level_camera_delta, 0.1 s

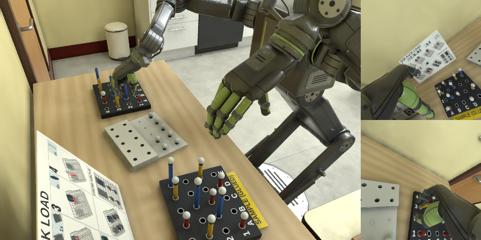R -200 569 891, 0 100 0, -100 0 -5, 26, tips 15 26 125, 24 67 126, 7 68 125, -10 40 66, -21 40 59. L 110 318 419, 0 100 0, 93 0 38, 96, tips 15 12 123, 21 -106 124, 4 -106 125, -13 -107 122, -28 -104 102. Base. Camera 678, 0 61 79, 100 0 0

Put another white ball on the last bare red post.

R543512472500500499501t500500500i500501500m500500501r500500500l500500499 L500500500 B500500500
